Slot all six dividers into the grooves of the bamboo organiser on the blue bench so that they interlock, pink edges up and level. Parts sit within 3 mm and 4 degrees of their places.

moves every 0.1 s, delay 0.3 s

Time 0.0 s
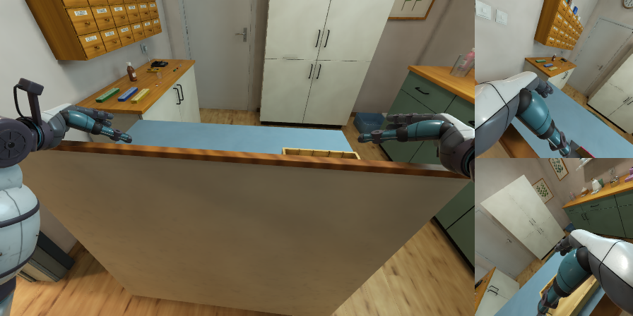C539 R586564354444541572580505559119t521486652i530630654m506630655e634624229 L416572370559557557569501428119t521513652i530370654m506370654e380634256

hold
R500497500500500499500 L500497500500500501500
R500492500500499498500 L500492500500501502500
R500482500500498494500 L500482500501502505500
R500471500500498490500 L500472500503503508500
R499459500500497485500 L500460500504506513500
R498451500500495479500e524453534 L501452500505508517500
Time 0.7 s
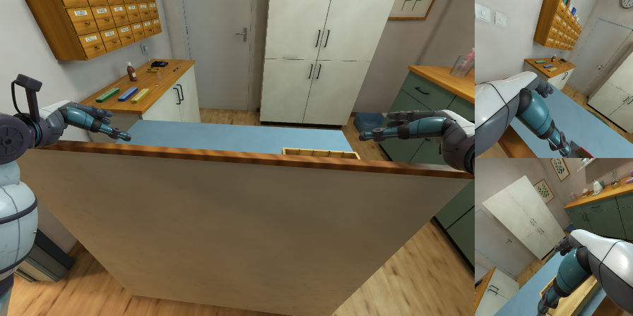C539 R586562354445542572580503560119t521486652i530630654m506630655e635623230 L416569370558559557569503427119t521513652i530370654m506370654e378633257

R499447500500494476500e522449535 L501449499506508519500
R498448500500494477500e520447532 L500450499506508519500
R498451500500494479500 L500452499505508518500
R499457500500495483500 L501457499504507515500
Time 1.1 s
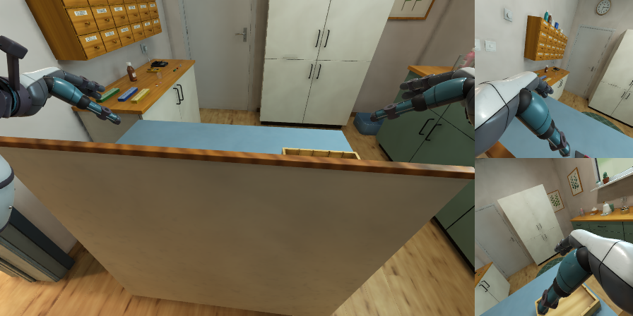C539 R586544354454556569574482565119t521486652i530630654m506630655e644607241 L416551370549566556559522422119t521513652i530370654m506370654e368619266

R499464499500497487500 L501465499504506510500
R499476500500498492500 L501476500503504506500
R499486500501498496500 L500486500
R500494500 L500494500501501501500
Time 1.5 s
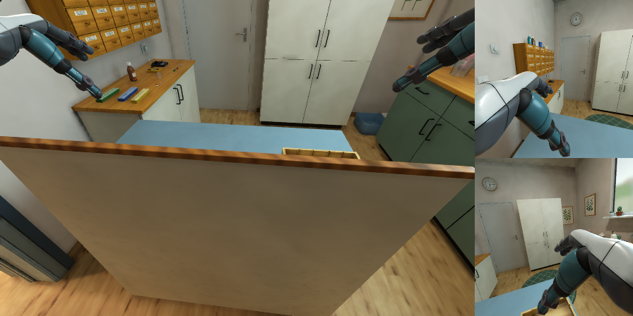C539 R586524354467568565561462570119t521486652i530630654m506630655e651585254 L416532370537574556543540419119t521513652i530370654m506370654e356598275

hold
hold
hold
hold
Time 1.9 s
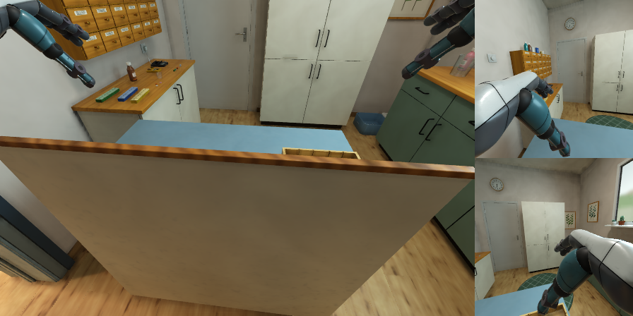C539 R586519354470570565557458571119t521486652i530630654m506630655e652579258 L416526370535574557539544419119t521513652i530370654m506370654e354592277

B501497501
B502492502
B504487504
B505482505
L503499501 B507478507
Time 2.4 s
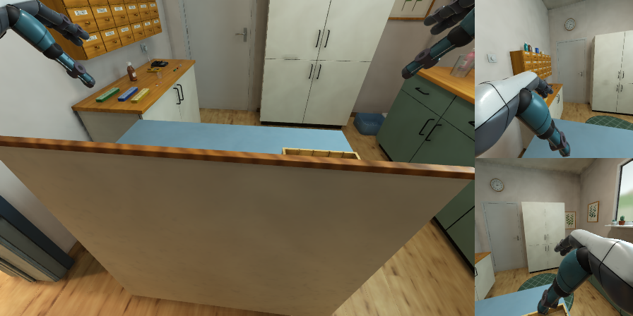C539 R586518354470569565557458571119t521486652i530630654m506630655e652579258 L416526370536574557539544419119t521513652i530370654m506370654e354592277

B508475508
B509472509
B509469509
B510466510
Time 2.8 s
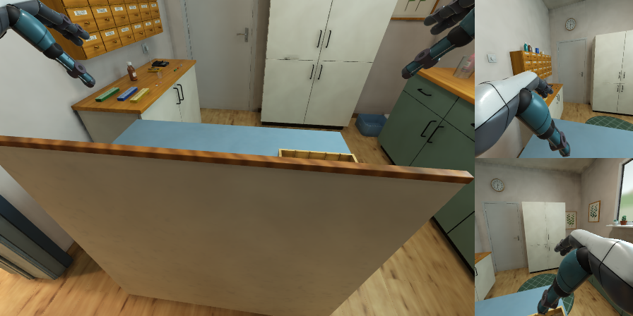C539 R586519354470569565557458571119t521486652i530630654m506630655e650579257 L416526370536574557539544419119t521513652i530370654m506370654e353592277

B510464511
B511464511
B511464511
B511464511
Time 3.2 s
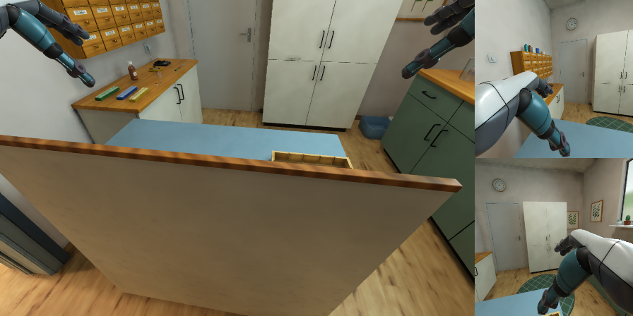C539 R586519354470569565557458571119t521486652i530630654m506630655e650579257 L416526370536574557539544419119t521513652i530370654m506370654e353592278

B511465511
B510466511
B510468510
B509471509
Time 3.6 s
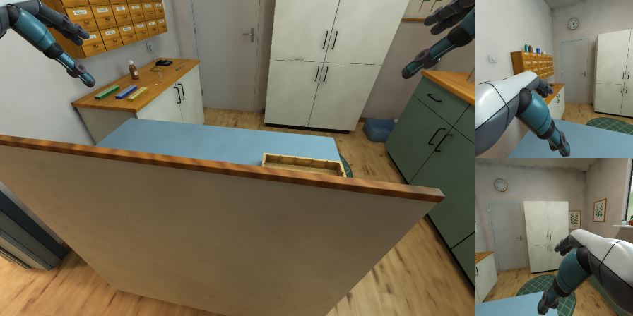C539 R586519354470569565557458571119t521486652i530630654m506630655e650579257 L416526370536574557539544419119t521513652i530370654m506370654e352592277

B508475507
B506479506
B505483505
B504487504
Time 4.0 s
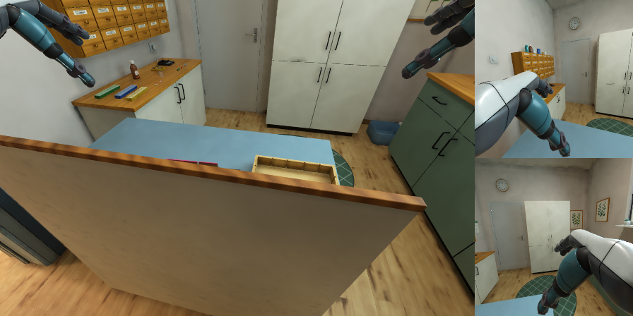C539 R586519354470569565557458571119t521486652i530630654m506630655e650579257 L416526370536574557539544419119t521513652i530370654m506370654e352592277

B502491503
hold
B500499501
B499498503
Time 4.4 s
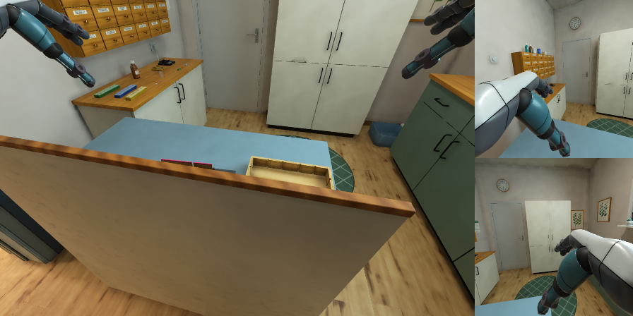C539 R586519354470569565557458571119t521486652i530630654m506630655e651579258 L416526370536574557539544419119t521513652i530370654m506370654e353592277

B498495506
B498492509
B497489511
B496487513
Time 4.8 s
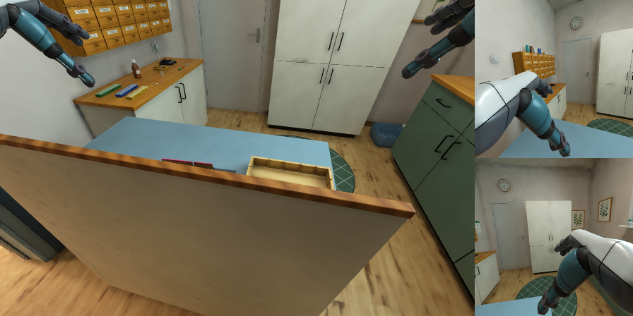C539 R586519354470569565557458571119t521486652i530630654m506630655e652579257 L416526370536574557539544419119t521513652i530370654m506370654e355592278

B495485516
B495483519
B494481521
B493479523
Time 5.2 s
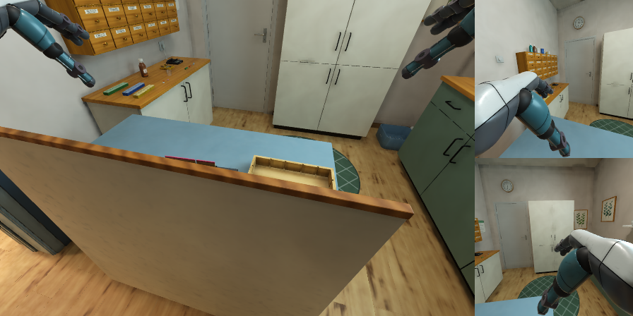C539 R586519354470569565557458571119t521486652i530630654m506630655e651579257 L416526370536574557539544419119t521513652i530370654m506370654e354592278

B493477525
B493476527
B492474529
B491472531
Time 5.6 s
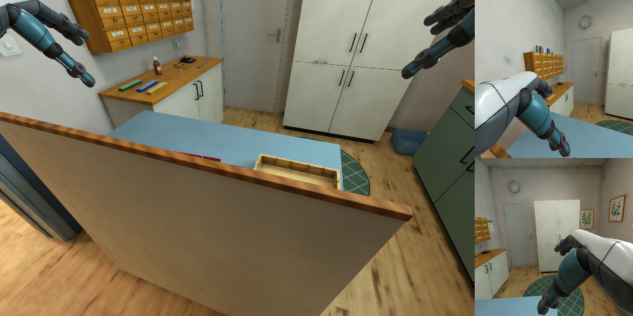C539 R586519354470569565557458571119t521486652i530630654m506630655e651579257 L416526370536574557539544419119t521513652i530370654m506370654e354592279

B491470533
B490468534
B490467536
B490466538
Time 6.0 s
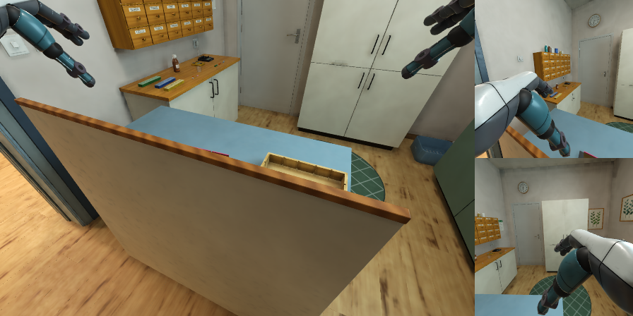C539 R586519354470569565557458571119t521486652i530630654m506630655e651579256 L416526370536574557539544419119t521513652i530370654m506370654e354592280

B489465539
B489464540
B489462541
B489461542
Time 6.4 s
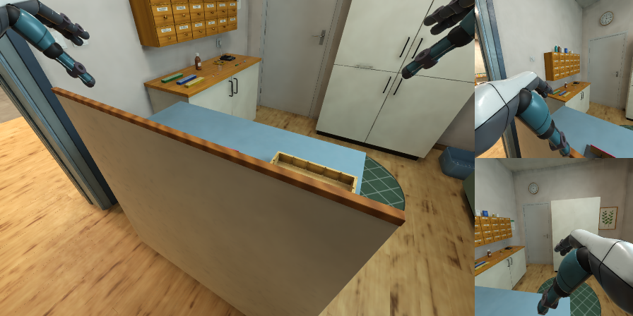C539 R586519354470569565557458571119t521486652i530630654m506630655e651579256 L416526370536574557539544419119t521513652i530370654m506370654e353592280

B488461543
B488461543
B488460544
B488460544
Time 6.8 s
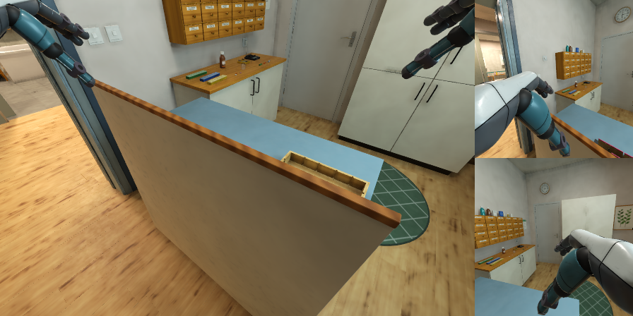C539 R586519354470569565557458571119t521486652i530630654m506630655e651579256 L416526370536574557539544419119t521513652i530370654m506370654e353592281

B488459544
B488459544
B489460544
B489460544
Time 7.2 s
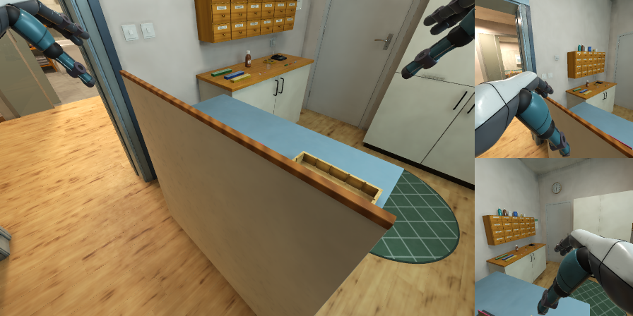C539 R586519354470569565557458571119t521486652i530630654m506630655e651579256 L416526370536574557539544419119t521513652i530370654m506370654e353592281

B488460544
B488461543
B489462542
B489462541
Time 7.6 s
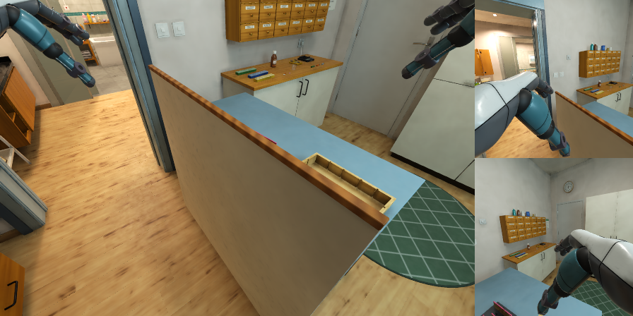C539 R586519354470569565557458571119t521486652i530630654m506630655e651579256 L416526370536574557539544419119t521513652i530370654m506370654e353592281

B489463541
B489464539
B489466538
B490467537
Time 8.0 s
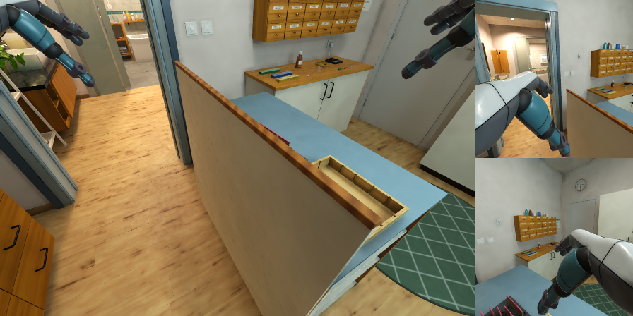C539 R586519354470569565557458571119t521486652i530630654m506630655e651579256 L416526370536574557539544419119t521513652i530370654m506370654e353592280

B491468535
B491469533
B491471531
B491473530
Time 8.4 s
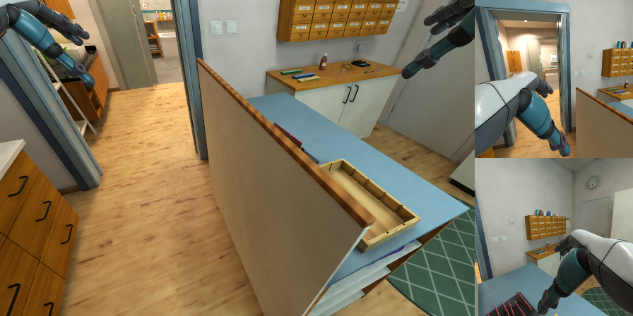C539 R586519354470569565557458571119t521486652i530630654m506630655e651579257 L416526370536574557539544419119t521513652i530370654m506370654e354592280

B492475528
B493477526
B494479523
B494481521
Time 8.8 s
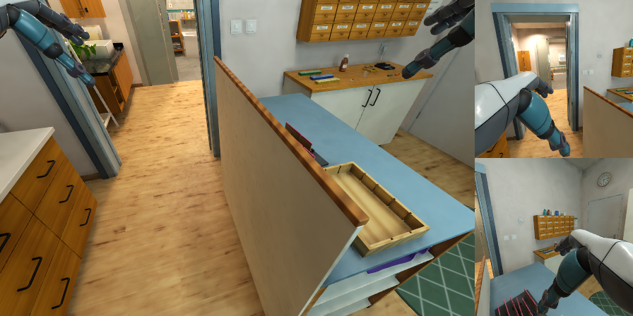C539 R586519354470569565557458571119t521486652i530630654m506630655e651579257 L416526370536574557539544419119t521513652i530370654m506370654e353592279

B494483519
B495485517
B496487514
B496489512
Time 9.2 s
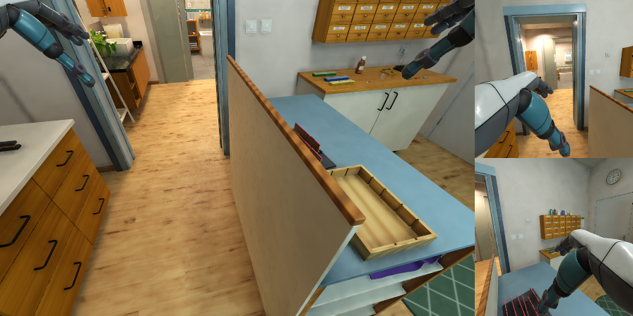C539 R586519354470569565557458571119t521486652i530630654m506630655e651579257 L416526370536574557539544419119t521513652i530370654m506370654e354592278

B497491509
B498494507
B499497504
hold
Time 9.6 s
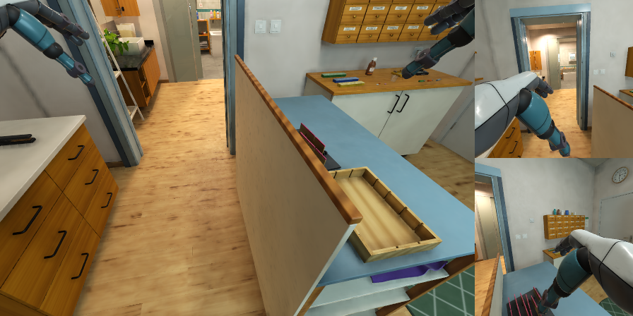C539 R586519354470569565557458571119t521486652i530630654m506630655e651579257 L416526370536574557539544419119t521513652i530370654m506370654e354592278

B500498501
B499496503
B498493505
B497491506
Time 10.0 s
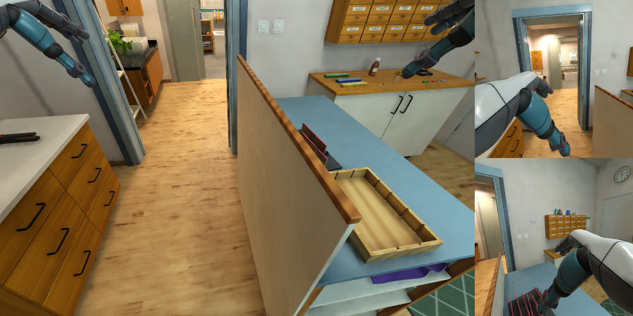C539 R586519354470569565557458571119t521486652i530630654m506630655e652579258 L416526370536574557539544419119t521513652i530370654m506370654e354592277

B496488507
B495486509
B494483512
B493481513
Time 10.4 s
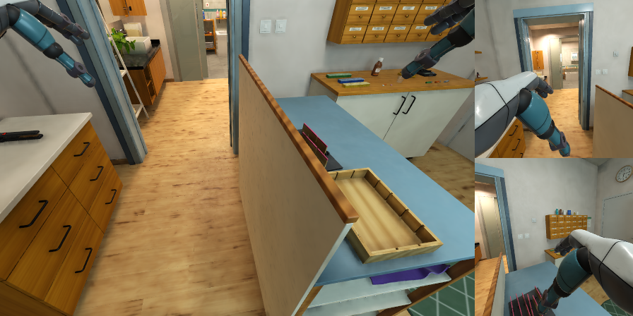C539 R586519354470569565557458571119t521486652i530630654m506630655e651579258 L416526370536574557539544419119t521513652i530370654m506370654e354592278

B493479514
B492476516
B492474518
B491472519
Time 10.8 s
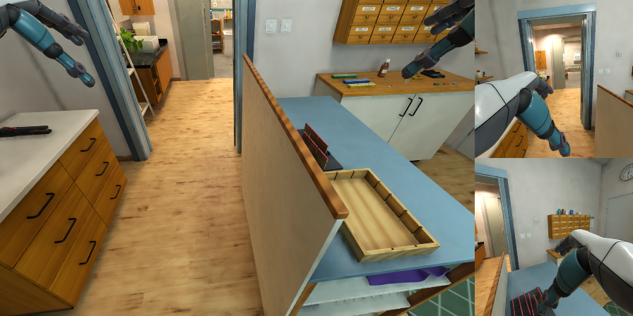C539 R586519354470569565557458571119t521486652i530630654m506630655e651579258 L416526370536574557539544419119t521513652i530370654m506370654e353592278

B490470520
B490469521
B490467522
B489466523
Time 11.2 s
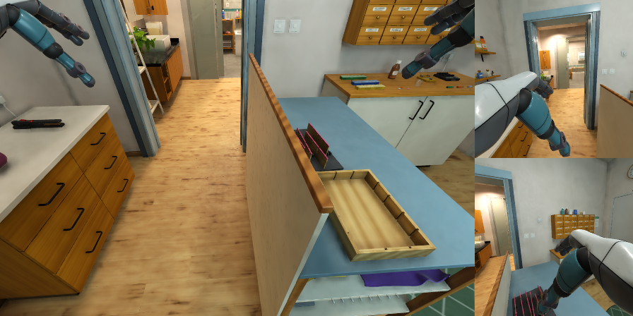C539 R586519354470569565557458571119t521486652i530630654m506630655e651579257 L416526370536574557539544419119t521513652i530370654m506370654e353592279

B488464524
B488463525
B488462526
B488462526
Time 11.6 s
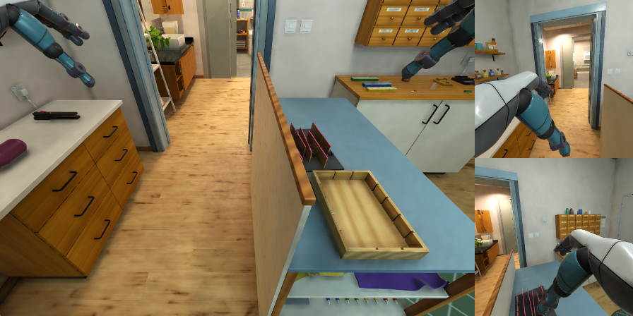C539 R586519354470569565557458571119t521486652i530630654m506630655e650579257 L416526370536574557539544419119t521513652i530370654m506370654e353592279

B488461526
B487460526
B487460527
B487460527
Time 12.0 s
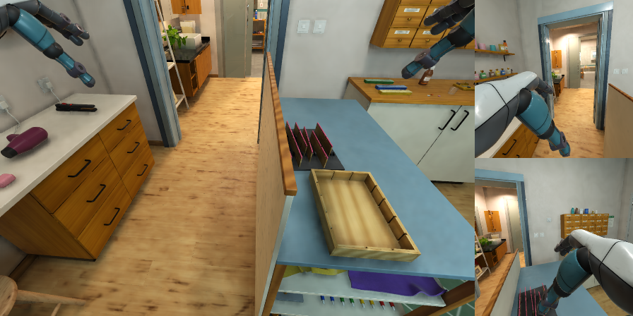C539 R586519354470569565557458571119t521486652i530630654m506630655e650579257 L416526370536574557539544419119t521513652i530370654m506370654e353592280

B487460527
B488461527
B488461526
B488461526
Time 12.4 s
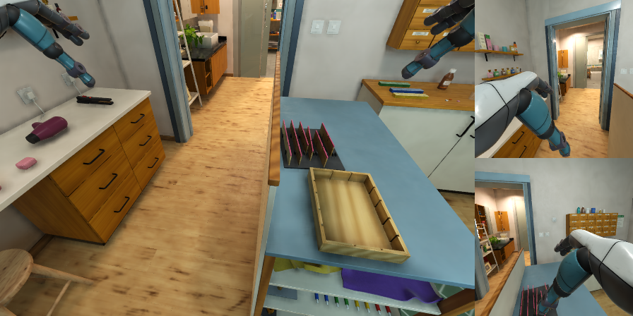C539 R586519354470569565557458571119t521486652i530630654m506630655e650579258 L416526370536574557539544419119t521513652i530370654m506370654e353592280

B488462525
B488464525
B488465524
B489466523
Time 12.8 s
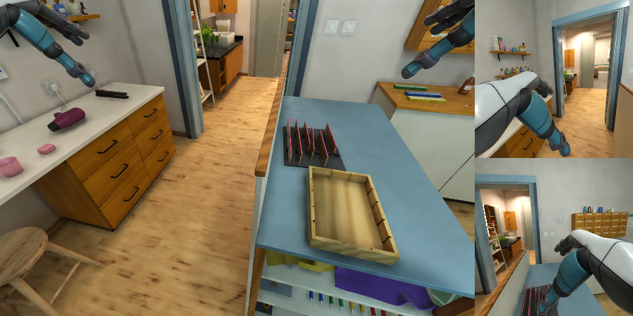C539 R586519354470569565557458571119t521486652i530630654m506630655e650579257 L416526370536574557539544419119t521513652i530370654m506370654e353592279

B490467522
B490469521
B490471520
B491473518
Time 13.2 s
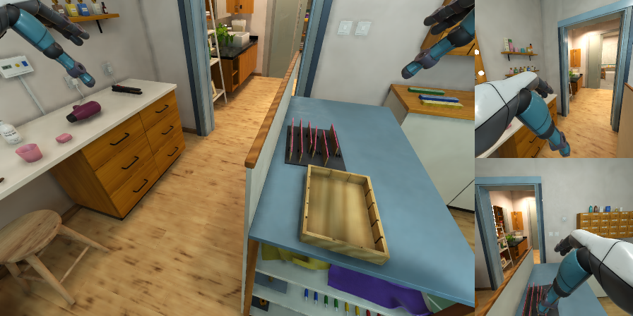C539 R586519354470569565557458571119t521486652i530630654m506630655e651579258 L416526370536574557539544419119t521513652i530370654m506370654e353592279

B492475517
B493477516
B493479514
B494481512
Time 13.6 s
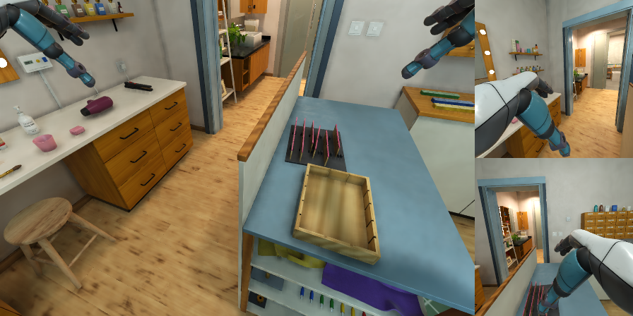C539 R586519354470569565557458571119t521486652i530630654m506630655e651579258 L416526370536574557539544419119t521513652i530370654m506370654e353592279

B494484511
B495486509
B496489507
B497492506
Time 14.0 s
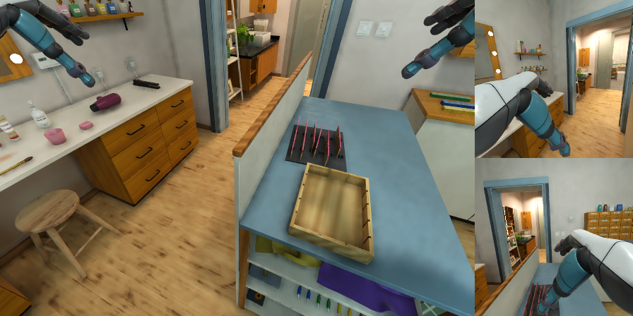C539 R586519354470569565557458571119t521486652i530630654m506630655e651579258 L416526370536574557539544419119t521513652i530370654m506370654e353592278

B498494504
B499496502
hold
B500499501
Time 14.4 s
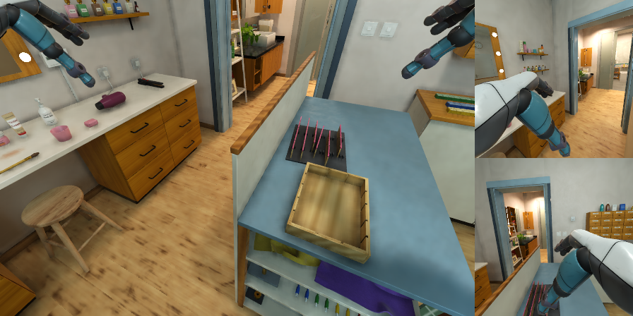C539 R586519354470569565557458571119t521486652i530630654m506630655e651579258 L416526370536574557539544419119t521513652i530370654m506370654e354592278

B499497501
B499495502
B498494502
B498492503
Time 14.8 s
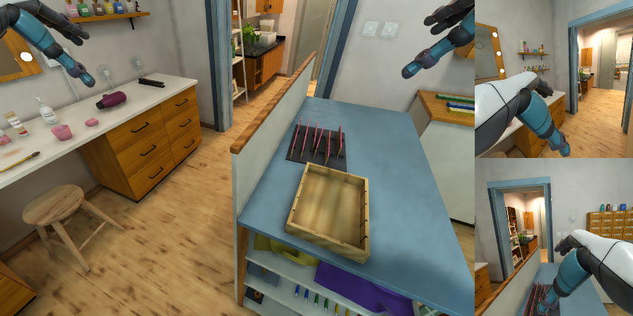C539 R586519354470569565557458571119t521486652i530630654m506630655e652579258 L416526370536574557539544419119t521513652i530370654m506370654e354592277

B497490504
B497488505
B496487505
B496485505
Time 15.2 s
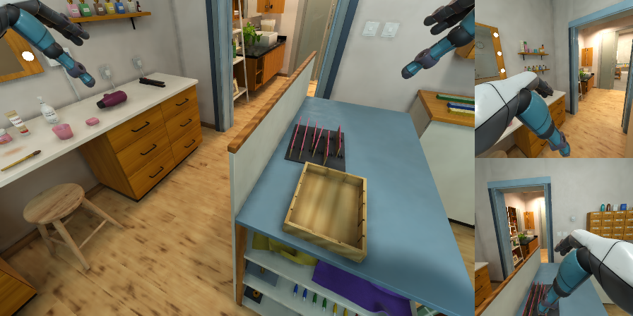C539 R586519354470569565557458571119t521486652i530630654m506630655e651579258 L416526370536574557539544419119t521513652i530370654m506370654e354592278

B495484506
B495482506
B494480507
B494479508
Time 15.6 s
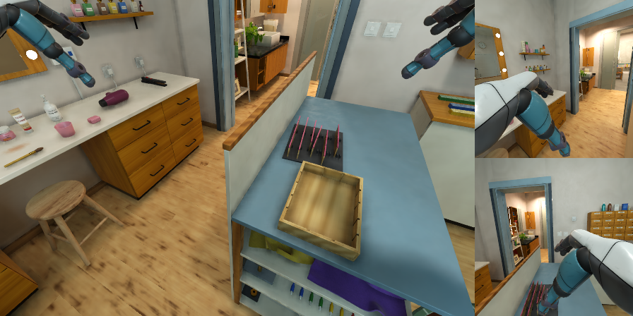C539 R586519354470569565557458571119t521486652i530630654m506630655e651579258 L416526370536574557539544419119t521513652i530370654m506370654e353592278

B494478508
B494477508
B493475509
B492473510
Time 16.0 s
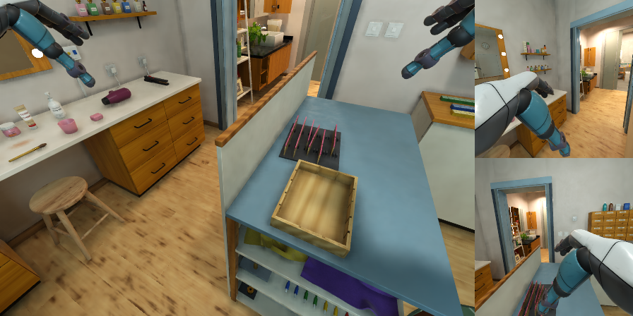C539 R586519354470569565557458571119t521486652i530630654m506630655e651579258 L416526370536574557539544419119t521513652i530370654m506370654e353592278

B492472510
B492471511
B492470511
B491469511
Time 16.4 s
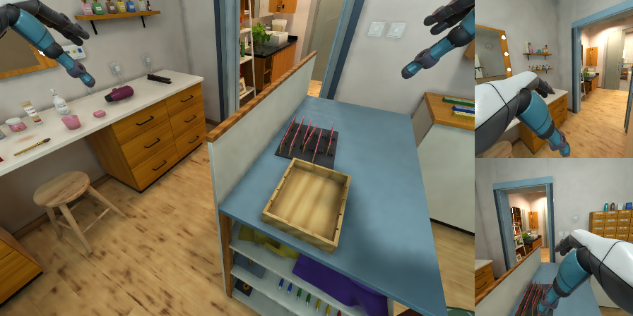C539 R586519354470569565557458571119t521486652i530630654m506630655e651579258 L416526370536574557539544419119t521513652i530370654m506370654e353592278

B491468512
B491467512
B491465512
B490464513
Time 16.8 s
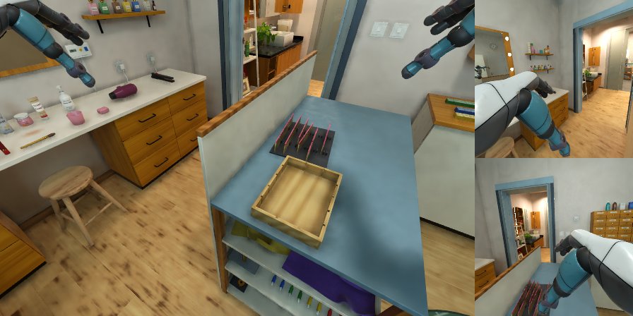C539 R586519354470569565557458571119t521486652i530630654m506630655e650579258 L416526370536574557539544419119t521513652i530370654m506370654e353592278

B490464514
B490464513
B490463513
B489462514
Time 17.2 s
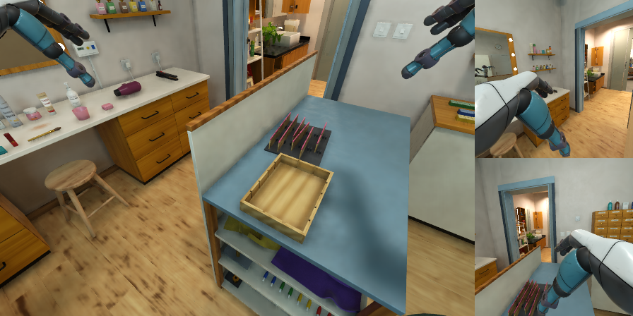C539 R586519354470569565557458571119t521486652i530630654m506630655e650579258 L416526370536574557539544419119t521513652i530370654m506370654e352592279

B489461515
B489460514
B489460514
B489460515
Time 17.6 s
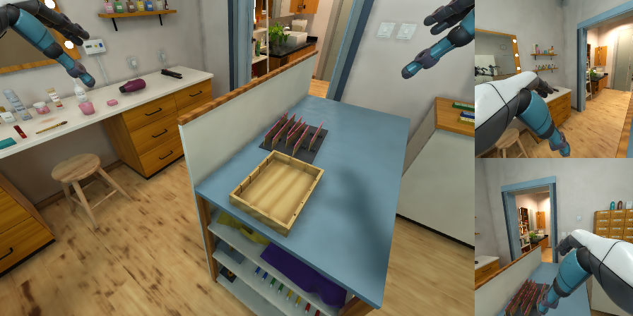C539 R586519354470569565557458571119t521486652i530630654m506630655e650579258 L416526370536574557539544419119t521513652i530370654m506370654e353592279

B489460515
B489460515
B489459515
B489459515
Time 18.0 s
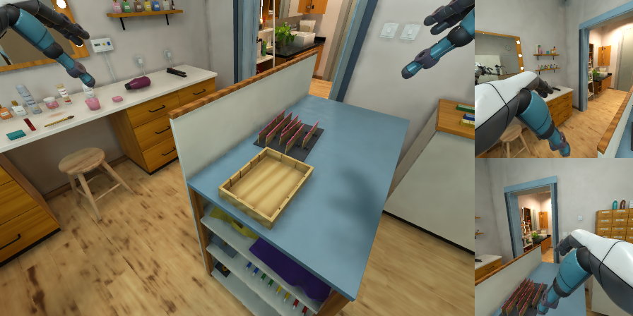C539 R586519354470569565557458571119t521486652i530630654m506630655e650579258 L416526370536574557539544419119t521513652i530370654m506370654e352592279

B489459514
B489459514
B489459515
B489460515
